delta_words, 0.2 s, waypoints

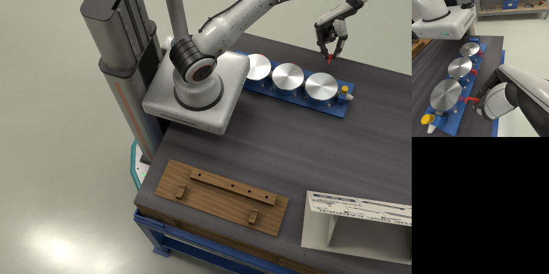R 327 1522 1054, 3 76 -65, -88 33 35, 3, tips 22 46 176, 23 77 178, 9 64 89, -14 61 80, -31 60 72. Base. Camera 1748, -8 90 43, 100 9 0

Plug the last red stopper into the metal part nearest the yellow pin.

R left 5 down 28 near 9 tipaway 0 close 3t501513496i502487495m500500500r500500500l501499500 B501500500
